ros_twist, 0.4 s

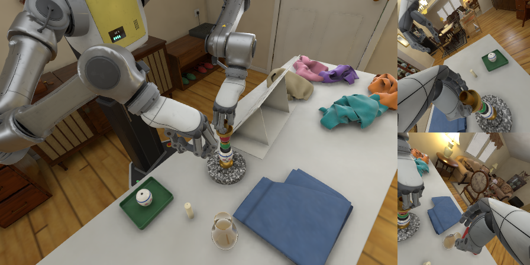R 643 -337 1144, 0 0 -100, 96 30 0, 39, tips 14 23 134, 25 78 136, 7 78 136, -11 44 71. L 616 -126 1033, 1 1 -100, -6 100 1, 34, tips 14 -25 134, 26 -76 135, 7 -76 135, -11 -44 70. Camera 848 -564 1492, -44 56 -70, 85 51 -12

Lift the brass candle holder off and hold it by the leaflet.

right_twist: {linear: {x: 0.000, y: 0.000, z: 0.000}, angular: {x: 0.00, y: 0.00, z: 0.00}}
right_gripper: {position: 0.039}
right_thumb: {thumb_x: 0.000, thumb_y: 0.000, thumb_z: 0.000}
right_index: {index_x: 0.000, index_y: 0.000, index_z: 0.000}
right_middle: {middle_x: 0.000, middle_y: 0.000, middle_z: 0.000}
right_ring: {ring_x: 0.000, ring_y: 0.000, ring_z: 0.000}
left_twist: {linear: {x: 0.002, y: -0.001, z: 0.001}, angular: {x: -0.01, y: 0.00, z: -1.72}}
left_gripper: {position: 0.033}
left_thumb: {thumb_x: 0.001, thumb_y: -0.004, thumb_z: 0.000}
left_index: {index_x: 0.000, index_y: 0.003, index_z: 0.000}
left_middle: {middle_x: 0.000, middle_y: 0.003, middle_z: 0.000}
left_ring: {ring_x: 0.000, ring_y: 0.000, ring_z: 0.000}
